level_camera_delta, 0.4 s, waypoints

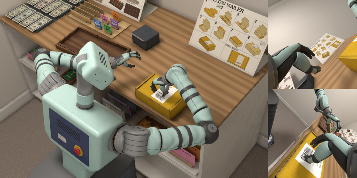R 15 1325 1224, -1 100 0, -72 0 69, 41, tips 12 13 104, 17 66 105, 4 66 105. L -91 1295 1419, 66 67 33, -60 74 -30, 40, tips 12 -13 104, 18 -65 106, 3 -66 105. Base. Camera 2230, -6 72 69, 100 8 0

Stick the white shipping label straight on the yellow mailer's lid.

R499522502500500500499t500500500i500500500m500501501 L500500500500500500501t500500500i500500500m500500500 B500500500
